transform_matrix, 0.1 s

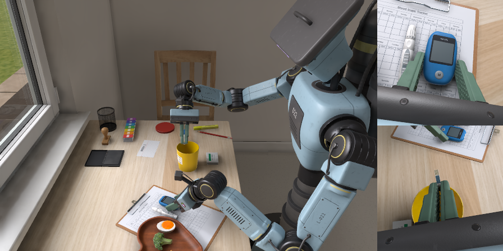R 475 -107 139, 0 71 -70, 100 5 4, 4. L 506 106 21, 61 -35 -71, -49 -87 0, 46. Camera 436 931 836, 2 -86 -52, -100 -2 0
right matrix: -0.066 0.998 -0.003 0.475 0.703 0.049 0.710 -0.107 0.709 0.044 -0.704 0.139; gripper: 0.004
left matrix: 0.620 -0.495 0.609 0.506 -0.353 -0.869 -0.346 0.106 0.700 0.000 -0.714 0.021; gripper: 0.046

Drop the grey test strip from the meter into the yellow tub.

right matrix: -0.004 1.000 0.001 0.467 0.703 0.002 0.711 -0.132 0.711 0.004 -0.703 0.130; gripper: 0.000
left matrix: 0.620 -0.495 0.608 0.506 -0.354 -0.869 -0.346 0.107 0.700 -0.001 -0.714 0.022; gripper: 0.040
